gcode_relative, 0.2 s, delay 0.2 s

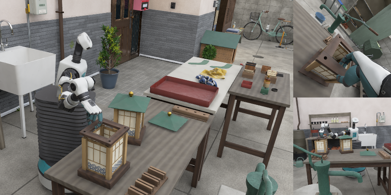R 443 -721 1019, -4 -15 -99, 95 -31 1, 30, tips 14 24 124, 24 69 125, 6 70 125, -10 38 58, -22 42 51. Base. Camera 836 -1943 1758, -9 91 -40, 99 14 8

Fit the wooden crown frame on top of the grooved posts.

G91 G1 X0.5 Y0.3 Z-4.6 A0.0 B0.0 C0.0 S15.2
